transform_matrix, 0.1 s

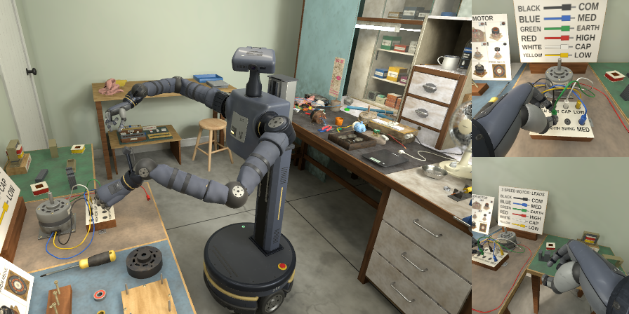R 599 -264 214, 24 52 -82, 97 -16 18, 8, tips 15 30 124, 15 63 125, 6 43 74, -10 40 66, -22 39 59. L 734 85 81, 16 -56 -82, -98 -21 -5, 1, tips 15 -36 124, 16 -57 126, 7 -45 63, -10 -43 56, -22 -42 51. Base. Camera 844 1101 722, -49 -75 -43, -85 53 4
right matrix: 0.041 0.970 0.239 0.599 0.838 -0.164 0.521 -0.264 0.544 0.179 -0.820 0.214; gripper: 0.008; thumb: 0.015 0.030 0.124; index: 0.015 0.063 0.125; middle: 0.006 0.043 0.074; ring: -0.010 0.040 0.066; little: -0.022 0.039 0.059
left matrix: 0.139 -0.977 0.161 0.734 -0.806 -0.206 -0.555 0.085 0.576 -0.053 -0.816 0.081; gripper: 0.001; thumb: 0.015 -0.036 0.124; index: 0.016 -0.057 0.126; middle: 0.007 -0.045 0.063; ring: -0.010 -0.043 0.056; little: -0.022 -0.042 0.051
base: 0.000 0.000 0.000

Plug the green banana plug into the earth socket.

right thumb: 0.016 0.030 0.124; index: 0.015 0.064 0.125; ring: -0.010 0.041 0.066; little: -0.021 0.039 0.059
left matrix: 0.130 -0.976 0.174 0.735 -0.808 -0.206 -0.552 0.086 0.574 -0.069 -0.816 0.075; gripper: 0.000; thumb: 0.018 -0.047 0.121; index: 0.018 -0.046 0.122; ring: -0.011 -0.042 0.056
